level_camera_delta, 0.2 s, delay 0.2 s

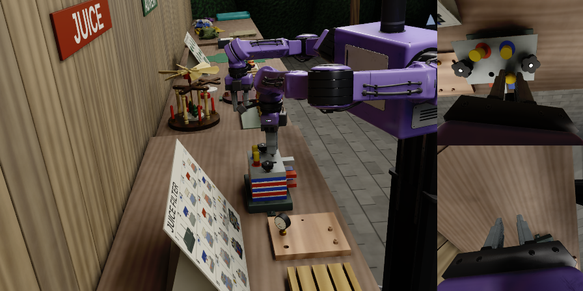R 39 517 1523, 1 100 0, 97 0 -25, 30. L 118 548 1210, 0 100 0, 25 0 97, 23. Base. Camera 1548, -3 40 92, 100 8 0

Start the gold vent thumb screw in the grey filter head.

L500503500500500500477 B500500500
